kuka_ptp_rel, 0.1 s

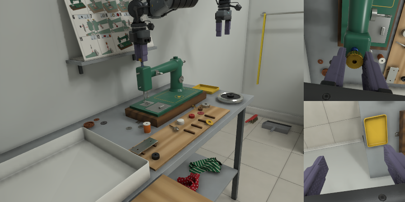R joints 61 84 -123 129 -35 -36 116, 159 -365 331, 0 0 -100, 0 100 0, 94. L joints -14 9 -31 107 70 -90 47, 285 178 277, 0 0 -100, -100 8 0, 29. Torso joints 768. Base. Camera -430 854 449, 66 -66 -36, -73 -68 -7

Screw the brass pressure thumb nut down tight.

L: GRIP(23.4)
